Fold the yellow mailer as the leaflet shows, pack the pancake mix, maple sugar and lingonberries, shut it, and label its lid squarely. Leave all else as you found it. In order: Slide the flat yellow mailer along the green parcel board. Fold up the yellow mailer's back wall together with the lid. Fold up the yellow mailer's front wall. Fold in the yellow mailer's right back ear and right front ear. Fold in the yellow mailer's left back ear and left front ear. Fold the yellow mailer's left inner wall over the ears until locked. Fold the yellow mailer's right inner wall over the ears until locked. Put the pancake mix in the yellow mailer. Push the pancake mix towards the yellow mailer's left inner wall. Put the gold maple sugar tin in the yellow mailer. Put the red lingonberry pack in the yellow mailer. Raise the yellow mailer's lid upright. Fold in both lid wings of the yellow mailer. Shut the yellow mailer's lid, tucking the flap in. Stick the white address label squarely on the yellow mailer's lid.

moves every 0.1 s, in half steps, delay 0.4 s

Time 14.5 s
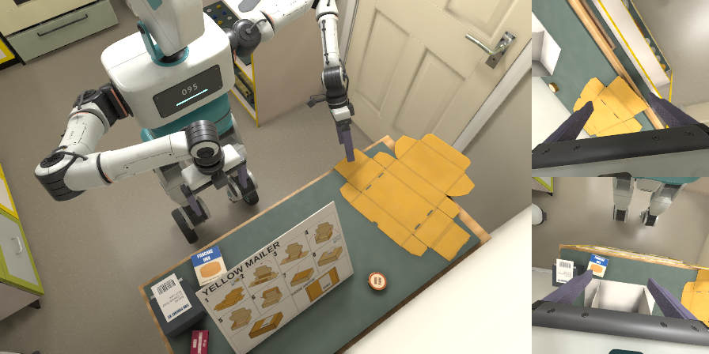C561 R462715356500600500582500557128e390660343 L561769423526581448501554584128e536688529

L457394422478578398500
L426398424476580398500
L392408430471582399500
L359420439470584401500
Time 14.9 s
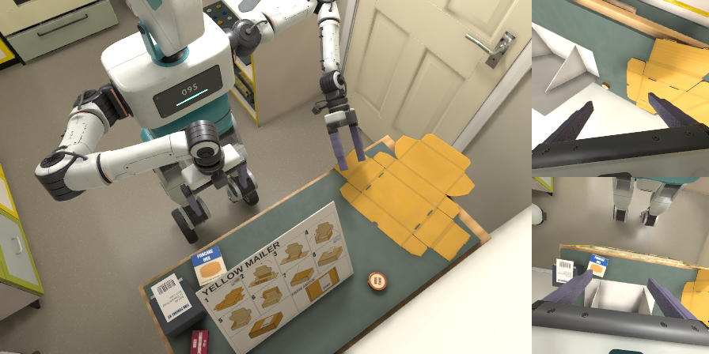C561 R462715356500600500582500557128e390660343 L561749400525550417567553553128e538690526

L335434455467588404500e532520444
L321458474468592405500e535508432
L328484495470592406500e533500423
L346516517475590409500e529494415
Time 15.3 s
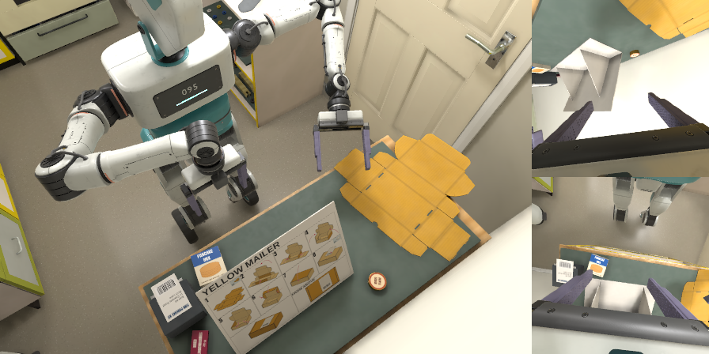C561 R463715356500600500582500557128e390660343 L544728383496523403599488493128e542694521

L370544530480588411500e525484405
L398566533484582415500e521474401
L425578532489574424500e512466404
L446580531496564433500e504460404
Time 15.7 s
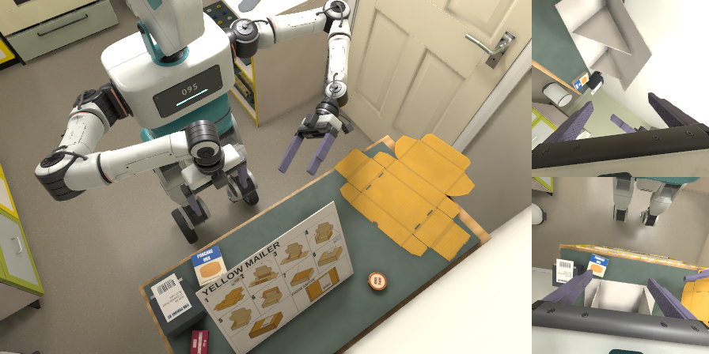C561 R462716356500600500582500557128e390660343 L507718377447522418542423452128e548696507

L460578525501556443500e497464405
L469574522503548452500e491470411
L474566520503542458500e485470416
L480560520503538463500e481468423
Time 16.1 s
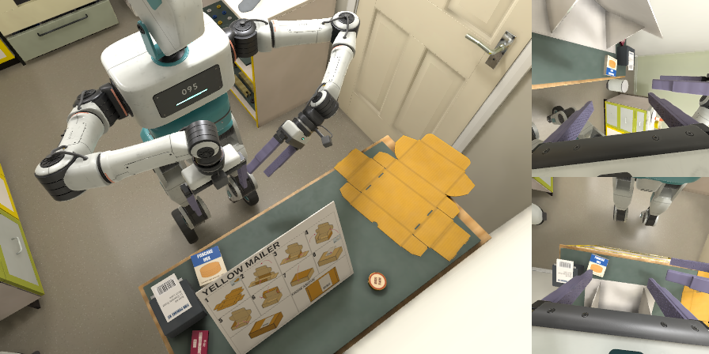C561 R462715356500600500582500557128e390660343 L484731384431556454458417463128e553691486

L484558518503534466500e478472429
L493552515503532466500e477472436
L498546513502530467500e474476439
L503540511502528470500e472476446
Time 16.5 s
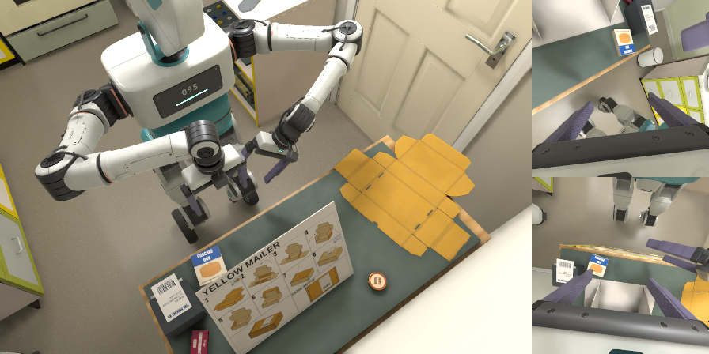C561 R463715356500600500582500557128e390660343 L476748389445581480420442486128e551683467

L507534510502526473500e472476452
L511530509500524475500e472480457
L513526504499522476500e474482462
L511522503499518479500e473482467
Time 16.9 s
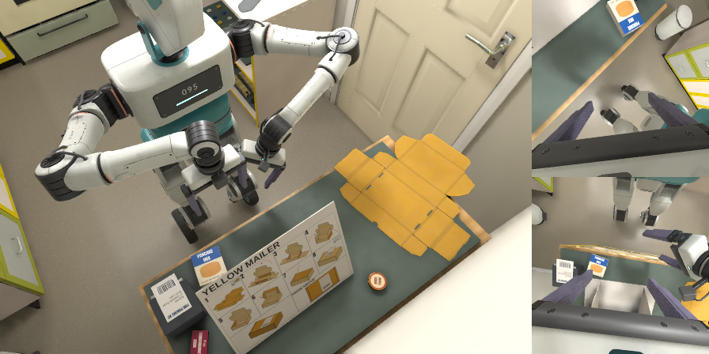C561 R462715356500600500582500557128e390660343 L474760392465593494407465508128e546678452

L511518503500516480500
L511514503500514483500
L510510502502512487500
L508508500500510492500
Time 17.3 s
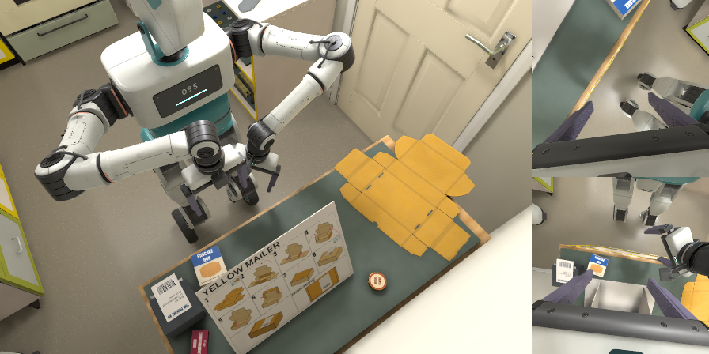C561 R463715356500600500582500557128e390660343 L477767394483599499405484526128e540673442

L507506499499506493500
L506504500500504494500e487488490
hold
hold
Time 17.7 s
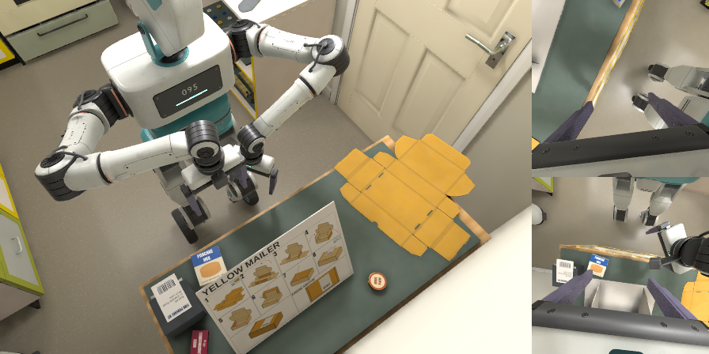C561 R462715356500600500582500557128e390660343 L479770394496600500407496536128e535671437

hold
hold
R500500503501502499500
R504500510504504499500
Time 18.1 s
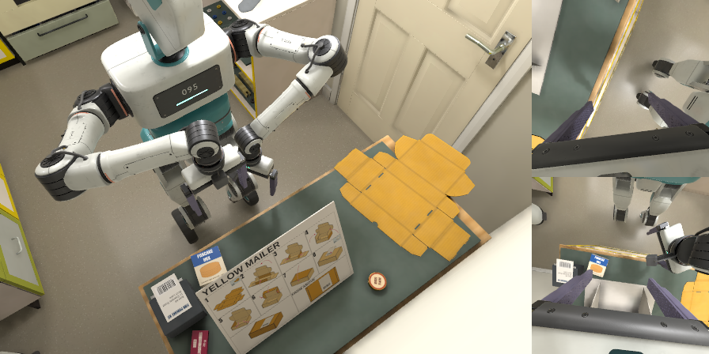C561 R462715356500600500582500557128e390660343 L480771394500600500408500539128e533669435

R508502520510508496500
R514502531516514493500e493500499
R515500541520520492500e492496500
R518494553527524490500e489500497
R523490564533530490500e486502497
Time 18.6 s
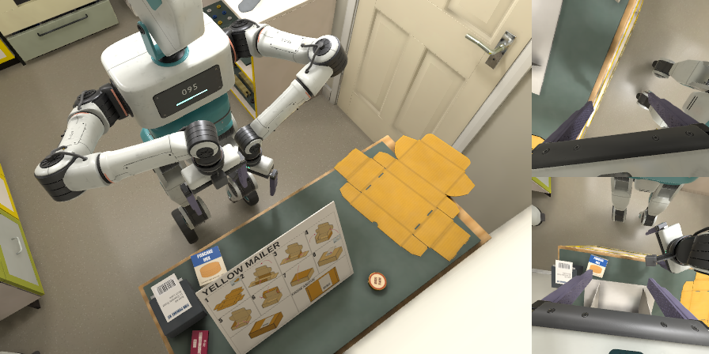C561 R463715357501600501583499556128e390661343 L480771394500600500408500539128e533669435

R528484571538536490500e486504497
R532474578545542492500e483502497
R533460582554546495500e480506494
R533448582561550499500e476508493
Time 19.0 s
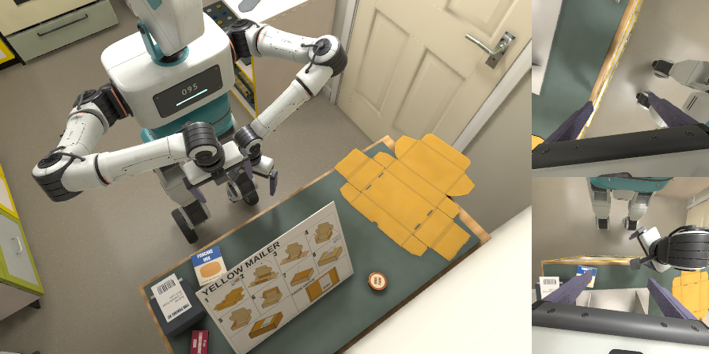C561 R466715366508598516590486542128e388661342 L480771394500600500408499539128e533669435

R526442575568552506500e469514491
R513436565573550512500e460516491
R505428551576548518500e455520491
R504420535582548523500e449524491
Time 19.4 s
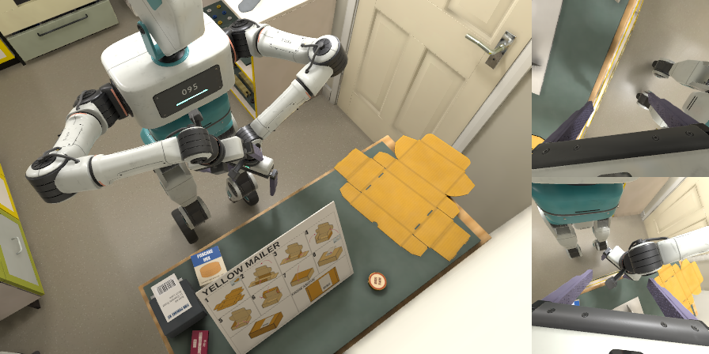C561 R473710383522588543596473505128e384661342 L480771394500600500408500539128e533669435

R505414520586548528500e448526492
R511410500592548533500e448526495
R523414478597550539500e449528497
R547428451604556549500e460518500
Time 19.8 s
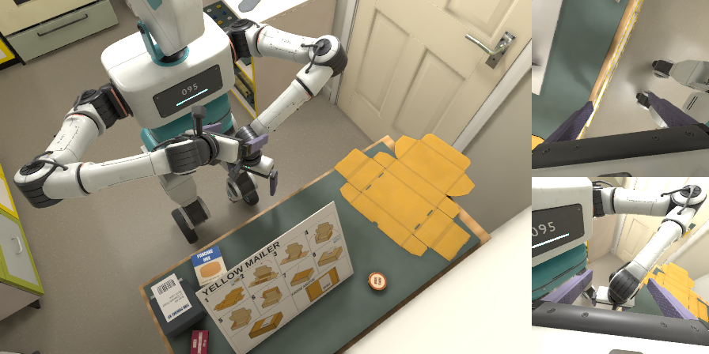C561 R477695397539559571590492457128e377664340 L480771394500600500408499539128e533669435

R571454427607560560500
R582490409607560566500
R576524395608562568500
R561556385610562566500
